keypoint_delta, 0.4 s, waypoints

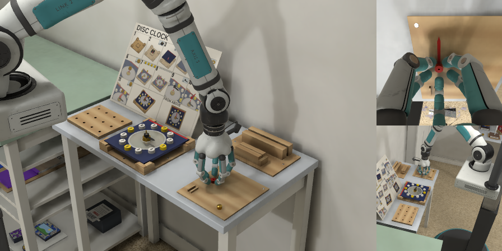R 59 897 1284, 0 100 0, -16 0 -99, 29, tips 0 -22 147, 21 -7 147, 13 18 147, -13 18 147, -21 -7 147. Base. Camera 923, -1 49 87, 100 1 0

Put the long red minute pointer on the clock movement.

R499507500501500505500500496t500499499i500500500m500500500r500500500l500500500 B500500500
